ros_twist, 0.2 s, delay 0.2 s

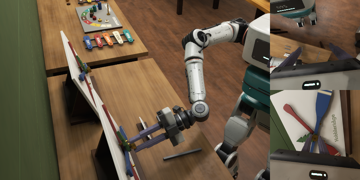R 767 -160 182, 85 -41 -34, -10 51 -86, 27. L 350 130 434, 0 0 -100, 0 100 0, 128. Base. Camera 1249 396 997, -52 -59 -61, -74 68 -3

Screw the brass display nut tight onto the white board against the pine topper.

right_twist: {linear: {x: -0.002, y: 0.004, z: 0.000}, angular: {x: 1.76, y: -0.82, z: -0.73}}
right_gripper: {position: 0.000}
left_twist: {linear: {x: 0.000, y: 0.000, z: 0.000}, angular: {x: 0.00, y: 0.00, z: 0.00}}
left_gripper: {position: 0.128}
cmd_vel: {linear: {x: 0.000, y: 0.000}, angular: {z: 0.00}}
